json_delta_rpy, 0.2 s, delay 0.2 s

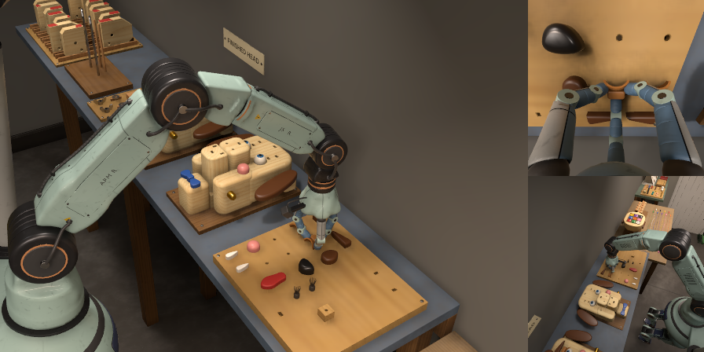R 545 -44 15, 0 0 -100, 37 93 0, 21, tips 0 -21 147, 19 11 147, -10 6 147. Base. Camera -16 -933 957, 35 73 -59, 91 -42 2

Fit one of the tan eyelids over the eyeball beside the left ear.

{"arm": {"position": {"x": 0.4, "y": 0.0, "z": 3.7}, "grip": 0.02, "thumb": {"thumb_x": 0.0, "thumb_y": 8.0, "thumb_z": -3.3}, "index": {"index_x": -9.8, "index_y": -5.4, "index_z": -5.3}, "middle": {"middle_x": 9.7, "middle_y": -5.4, "middle_z": -5.8}}}
